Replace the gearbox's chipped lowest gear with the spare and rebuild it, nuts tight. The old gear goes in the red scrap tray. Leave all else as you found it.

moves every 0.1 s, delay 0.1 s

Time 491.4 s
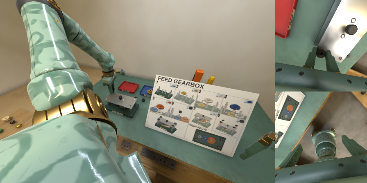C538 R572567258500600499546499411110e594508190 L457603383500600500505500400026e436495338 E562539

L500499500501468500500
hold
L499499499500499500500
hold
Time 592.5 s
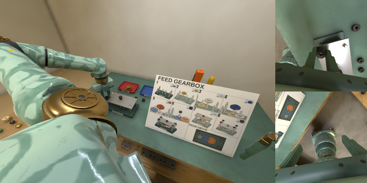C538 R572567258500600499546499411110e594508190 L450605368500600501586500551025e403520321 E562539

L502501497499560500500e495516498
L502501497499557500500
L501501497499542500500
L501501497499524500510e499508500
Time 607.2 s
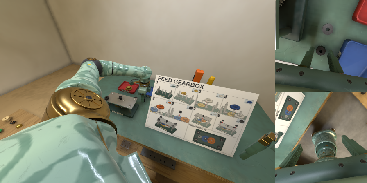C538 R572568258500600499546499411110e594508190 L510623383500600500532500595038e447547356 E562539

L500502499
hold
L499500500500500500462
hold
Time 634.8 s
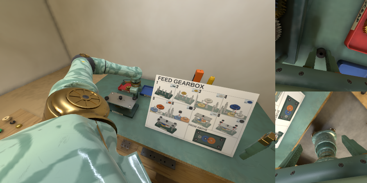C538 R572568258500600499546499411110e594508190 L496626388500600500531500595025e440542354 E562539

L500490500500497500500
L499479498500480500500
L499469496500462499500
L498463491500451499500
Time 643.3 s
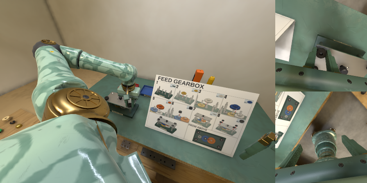C538 R572568258500600499546499411110e594508190 L488605351500600500404500528025e420526342 E562539

L499499500500504500500
L499499500500525500500
L499499500500548500500e498504499
L499499500500558500500
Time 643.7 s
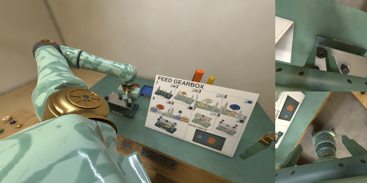C538 R572568258500600499546499411110e594508190 L488605351500600500409500542025e420526342 E562539

L499499500500560500500
L499499500500560500500e500505500
L499499500500559501500
L499499500500560501500
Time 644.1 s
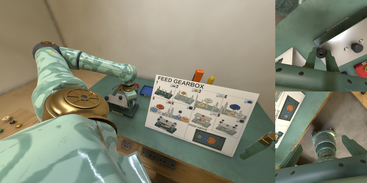C538 R572568258500600499546499411110e594508190 L488605351500600500485500599025e419528342 E562539

L499499500500560501500e500504500
L499499500500559500500
L499499500500560500500
L499499500500560501500e498505500
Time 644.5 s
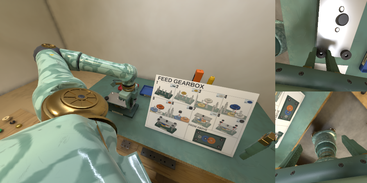C538 R572568258500600499546499411110e594508190 L488605351500600500559500580025e419529341 E562539

L499499500500560501500
L499499500500560500500
L499499500500560500500e499504499
L499499500501559501500
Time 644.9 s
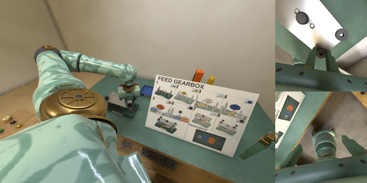C538 R572568258500600499546499411110e594508190 L488605351500600500600500492025e418531341 E562539

L500499500501560500500
L500499500500560501500e500504501
L500499500500559501500
L500499500500560500500
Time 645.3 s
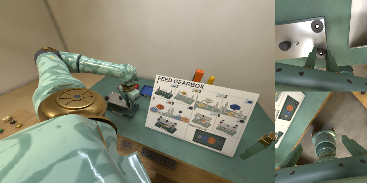C538 R572568258500600499546499411110e594508190 L488605351500600500565500424025e418532341 E562539

L500499500500557500500e498503499
L500499500500541500500
L500499500500524500510
L500499500500511500500
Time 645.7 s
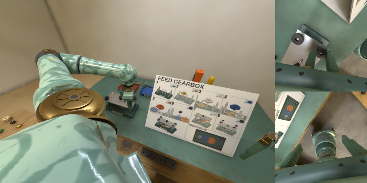C538 R572568258500600499546499411110e594508190 L488605351500600500492500400025e418534341 E562539

hold
hold
hold
hold
L499500499500475500500
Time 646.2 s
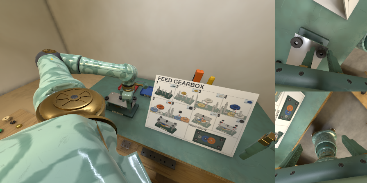C538 R572568258500600499546499411110e594508190 L488605352500600500482500402035e418534341 E562539

L499500499501450500500e500499500
L500500500501441500500
L500499500500441499500
L500499500500440499500e501497500
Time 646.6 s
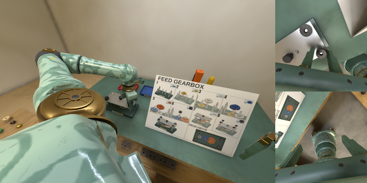C538 R572568258500600499546499411110e594508190 L488606351500600500550500413035e418533341 E562539

L500500500500440500500
L500500500500441500500
L500499499500441500500e499498500
L500499499500440500500
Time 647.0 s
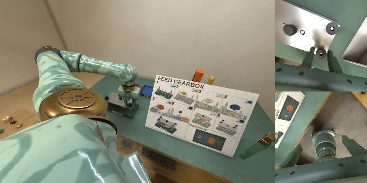C538 R572568258500600499546499411110e594508190 L488605351500600500600500496035e419531341 E562539

L499500500500440500500
L499500500500440500500e500497500
L500499500501441499500
L500499499501441499500
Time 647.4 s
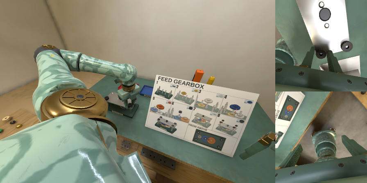C538 R572568258500600499546499411110e594508190 L488605352500600500573500568035e419530341 E562539

L500500499500440500500e501498501
L500500500499440500500
L500500500500441500500
L499499499500441500500e501497500
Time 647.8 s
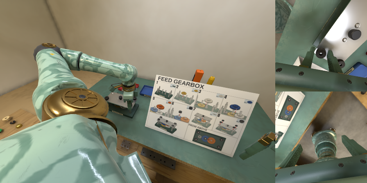C538 R572568258500600499546499411110e594508190 L488605352500600500492500600035e419529342 E562539

L500499499500440499500
L500499500500440499500
L499500500500444500500e500497500
L500500500500459500500
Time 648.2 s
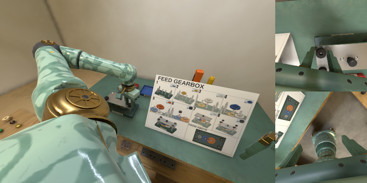C538 R572567258500600499546499411110e594508190 L488605351500600500417500557035e420526342 E562539

L500500500500476500465
L500499499500489500500
hold
hold
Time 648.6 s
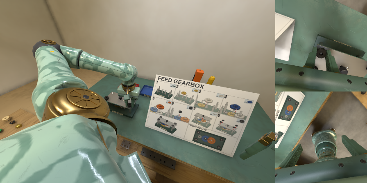C538 R572567258500600499546499411110e594508190 L488605351500600500404500527025e420526342 E562539

L499499499500504500500
L499499499500525500500
L499499499500548500500e498504499
L499499499500558500500
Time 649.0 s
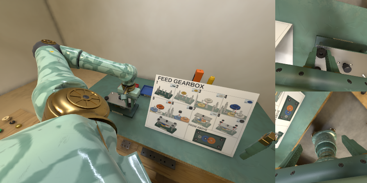C538 R572567258500600499546499411110e594508190 L488605351500600500413500550025e420526342 E562539

L499499500500560500500
L499499500500560500500e498504499
L499499500500560500500
L499499500500561501500
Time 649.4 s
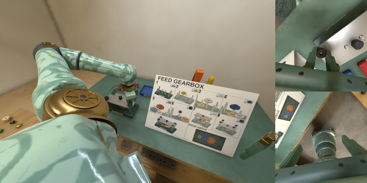C538 R572568258500600499546499411110e594508190 L488605351500600500496500600025e419528342 E562539

L499499500500560501500e499505500
L499499500500560501500
L499499500500560500500
L499499500500559500500
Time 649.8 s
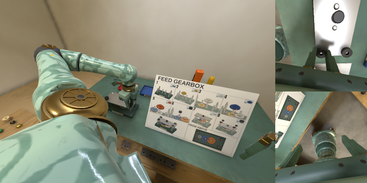C538 R572568258500600499546499411110e594508190 L488605351500600500568500573025e419530342 E562539

L499499500500559501500e499506500
L499499500500560501500
L499499501500560500500
L499499501500560500500
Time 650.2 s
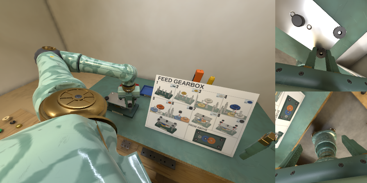C538 R572568258500600499546499411110e594508190 L488606351500600500600500492025e419531341 E562539

L500499501501560500500e498505499
L500500500501559501500
L500500500500559501500
L500499500500560501500e499504500
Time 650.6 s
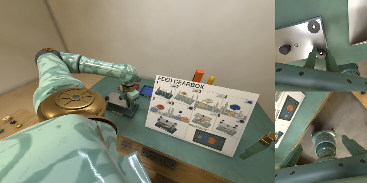C538 R572568258500600499546499411110e594508190 L488606351500600500556500417025e418533341 E562539

L500499500500557500500
L500499500500541500500
L500499500500524500510
L500499500500511500500
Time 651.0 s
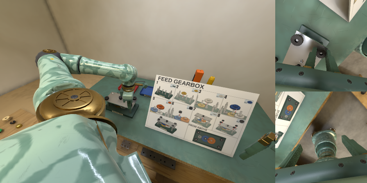C538 R572568258500600499546499411110e594508190 L488606351500600500485500401035e418534341 E562539

hold
hold
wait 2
L500500499500476500500
L500500500500451500500e499500500
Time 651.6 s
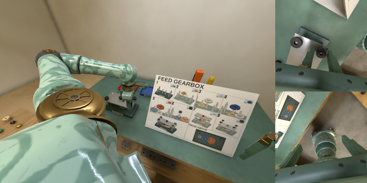C538 R572568258500600499546499411110e594508190 L488606352500600500483500402035e418534341 E562539

L500500500500442499500
L500500500501441499500
L499499499500441500500
L500499499500441500500e501498501
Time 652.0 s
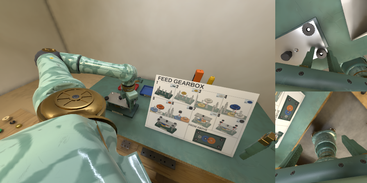C538 R572568258500600499546499411110e594508190 L488606352500600500558500419035e418532341 E562539

L500500500500441500500
L500500500500442500500
L499499499500442500500e501498500
L500499499500441500500
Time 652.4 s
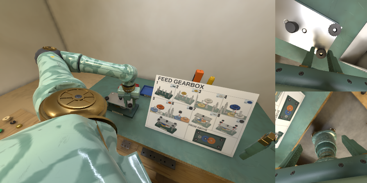C538 R572568258500600499546499411110e594508190 L488606351500600500600500505035e419531341 E562539

L500500500500441500500
L500500500500441500500e501497501
L500499500501441499500
L499499500501442499500
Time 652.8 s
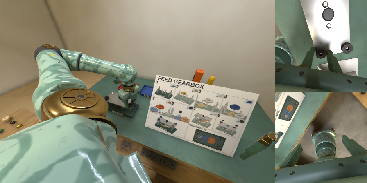C538 R572568258500600499546499411110e594508190 L488606351500600500568501573035e419530342 E562539

L499500499500442500500e500498500
L500500499499441500500
L500499500500441499500
L500499500500441500500e502497501
